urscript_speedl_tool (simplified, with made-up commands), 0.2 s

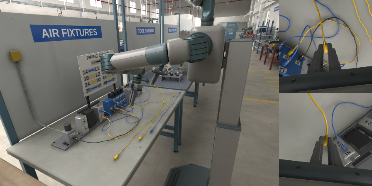R 107 490 1568, -45 89 3, -84 -41 -36, 13. L -88 497 1099, -29 94 -16, 47 -1 -88, 13. Base. Camera 1448, -2 35 94, 100 5 0

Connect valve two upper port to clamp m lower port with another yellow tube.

right: speedl(in_tool([0.063, 0.140, 0.060, -0.41, 0.18, -0.43]), a=5)
right: rq_move(255)
left: speedl(in_tool([-0.011, -0.102, -0.008, 0.21, -0.01, 0.64]), a=5)
left: rq_move(255)
set_base([0.000, 0.000, 0.00])
